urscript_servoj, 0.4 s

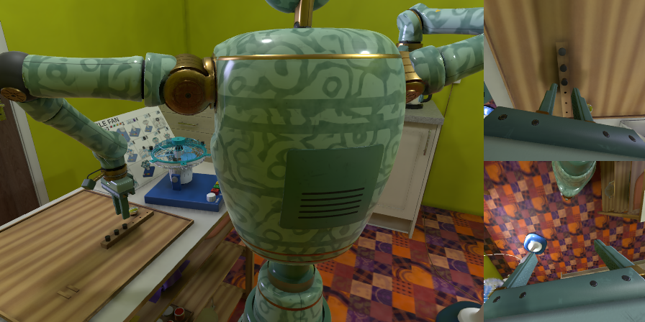R joints 50 117 -25 136 -96 111 -151, 234 -399 402, 0 0 -100, 57 82 1, 110. L joints 19 98 -63 122 81 -52 -3, 231 456 79, 0 -2 -100, 79 61 -1, 29. Torso joints 397. Base. Camera -606 246 573, 91 -17 -38, -18 -98 0
servoj([0.8651, 2.0493, -0.4437, 2.3821, -1.6800, 1.9303, -2.6321]) # right
rq_move(0) # right
servoj([0.3285, 1.7103, -1.1063, 2.1309, 1.4204, -0.9083, -0.0543]) # left
rq_move(189) # left
set_torso([0.397])
set_base([0.000, 0.000, 0.0000])

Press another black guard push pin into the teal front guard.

servoj([0.3075, 1.6318, -1.1212, 2.0639, 1.3602, -0.8951, -0.0440]) # left
rq_move(198) # left
set_base([0.000, 0.000, -0.0001])
